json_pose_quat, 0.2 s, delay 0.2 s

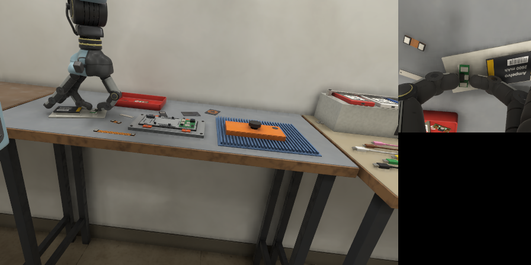R 620 -122 18, 0 0 -100, 19 98 0, 15, tips 0 -20 157, 30 122 159, 0 18 160, -30 122 159. Camera -128 -285 254, 90 -21 -37, -19 -98 10
{"arm": {"position": [0.620, -0.122, 0.018], "rotation": [0.002, -0.096, -0.995, -0.002], "gripper": 0.015, "thumb": [0.000, -0.020, 0.157], "index": [0.030, 0.122, 0.159], "middle": [0.000, 0.018, 0.160], "ring": [-0.030, 0.122, 0.159]}}

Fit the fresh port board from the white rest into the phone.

{"arm": {"position": [0.621, -0.123, 0.018], "rotation": [0.001, -0.095, -0.995, -0.002], "gripper": 0.005, "thumb": [0.000, -0.015, 0.158], "index": [0.030, 0.124, 0.157], "middle": [0.000, 0.013, 0.160], "ring": [-0.030, 0.124, 0.157]}}
